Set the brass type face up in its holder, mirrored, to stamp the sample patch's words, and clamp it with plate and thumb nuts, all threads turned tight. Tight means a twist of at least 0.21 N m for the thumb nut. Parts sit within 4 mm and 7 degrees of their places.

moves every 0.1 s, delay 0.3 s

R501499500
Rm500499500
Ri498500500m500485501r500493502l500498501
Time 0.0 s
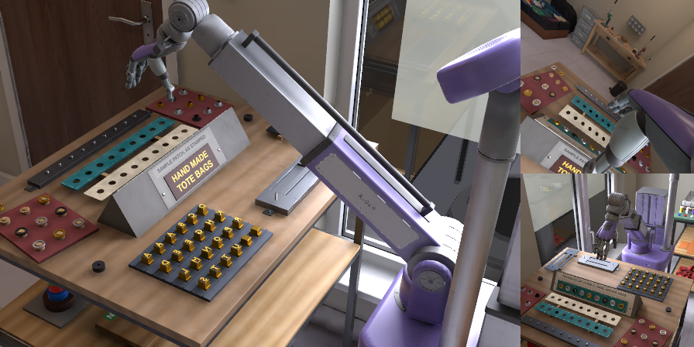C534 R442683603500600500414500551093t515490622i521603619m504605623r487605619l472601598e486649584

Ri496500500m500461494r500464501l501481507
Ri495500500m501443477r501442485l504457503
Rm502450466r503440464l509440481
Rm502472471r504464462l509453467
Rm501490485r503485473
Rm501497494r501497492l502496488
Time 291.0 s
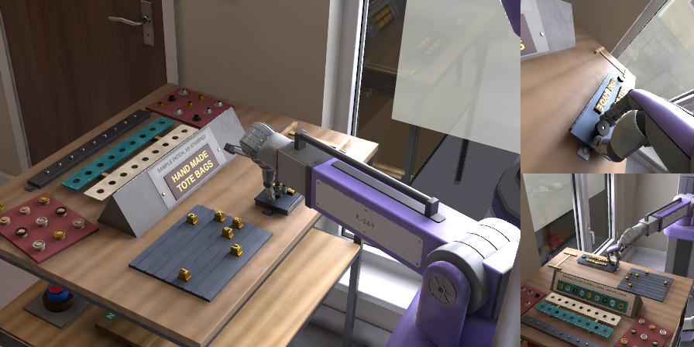C534 R516747594500600499532501595029t516524622i525568624m506568623r492529565l482531557e526696548

R501498500501445501500i500498499r499502505l500500503
R501498501501445501500t500501500i500498500r500501503l500501502
R501498501501443501500r500501503l500501506
R501498501501443502500i500499500
R500498501500443502500
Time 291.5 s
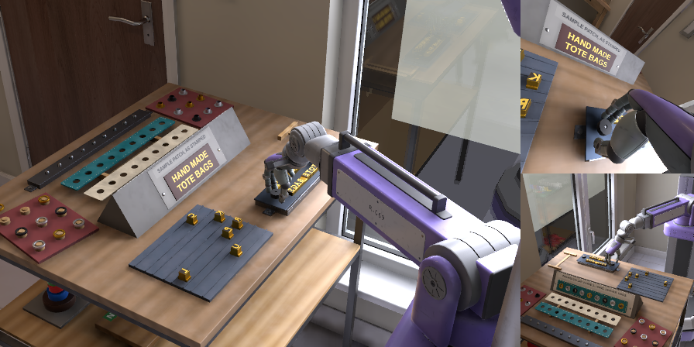C534 R516747594501600499437502577034t515523622i524572623m506572623r491530576l482531565e547695553

R500498501500443501500
R500499501500444501500
R500499501500443501500
R501499501500443501500t500502500i500499500m500498500
R501499501500443500500t500505500i500495500m500495500
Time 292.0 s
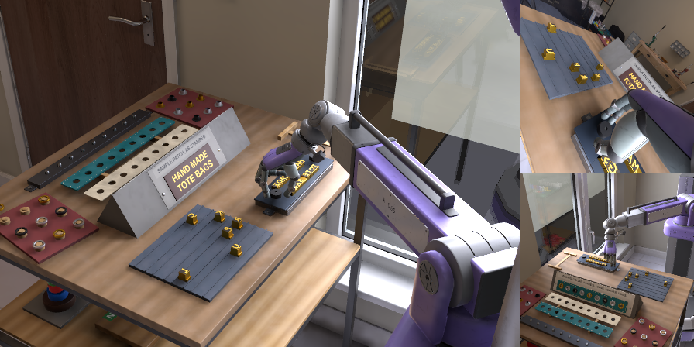C534 R516747594501600500401501486033t515523622i524571623m506572623r491531578l482532570e551696578

R500499500499445500500t500505500m500495500
R500499500499463500500t500505500i500495500m500495500
R500499500499485500500t499500500i500495500m500495500
Rt499500500i500495500m500499500
Ri500495499
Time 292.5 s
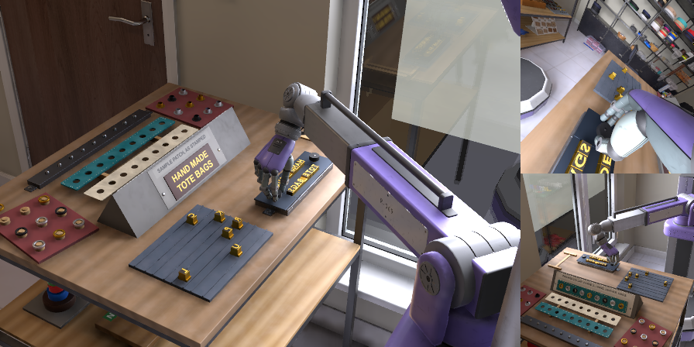C534 R516747594500600500452500412023t516527622i524566623m506566623r491531578l482532570e536696597

R500499500500502500500i500495499
R500500500501520500500t500506499i500499500m500496499
R500500500501542500500t500512497i499497500m500493498r500499497l500500498
R501499500500554500500t500513496i498495499r500499496l501499496
R501499500500557500500t501513495i498494498m500493497r500499496l502499496
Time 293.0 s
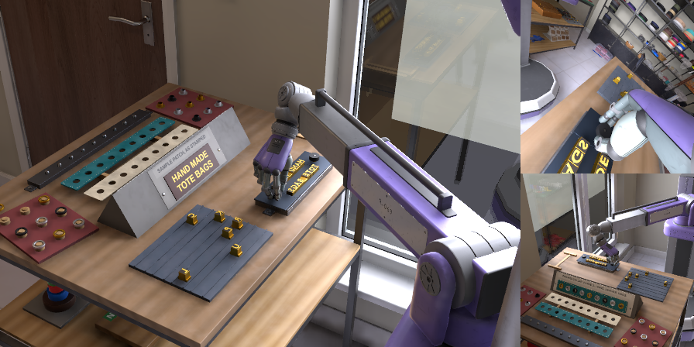C534 R516747594500600500443500418022t516527623i525562623m506565623r491531578l482532570e538696596

R500499500501556500500t501513495i498493498m500491496r500499496l502500496
R501499501501557500500t502514495i499492498m500490496r500499496l501500496
R501499501501557500500r500499496l501499496
R502499500502557500500t501514496r500499496l500499496
R502499500502556500500i498491498r500499496l500500496
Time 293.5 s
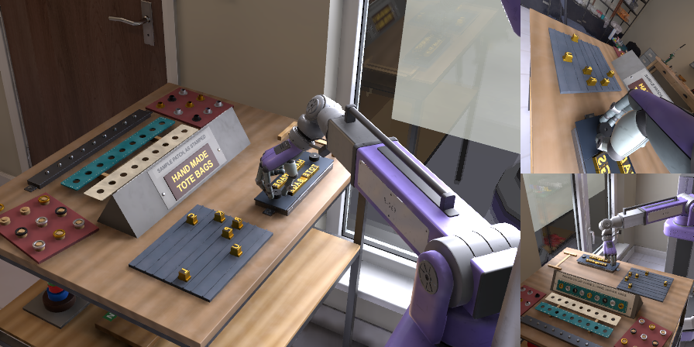C534 R516747594501600498401501516019t516530622i524563623m506566623r492530573l484531563e552696574

R502499500501556499500t500513496m499489496r500499496
R502500500501554499500r500499496l500500498
R502500500501554499500t500512496i497489497r500500496l500500498
R503499500501555498500
R503500500501555498500
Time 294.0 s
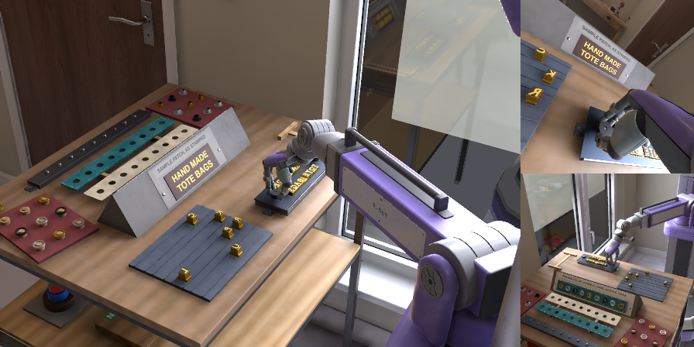C534 R515747594499600498462501592019t517530622i525563623m506566623r492528567l483531558e544695550

R503500499501556498500r500500497
R504499499500558498500
R504499499499557498500
R503499498499557498500t496513496i498490498m500491497r500501498
R503499498499556498500
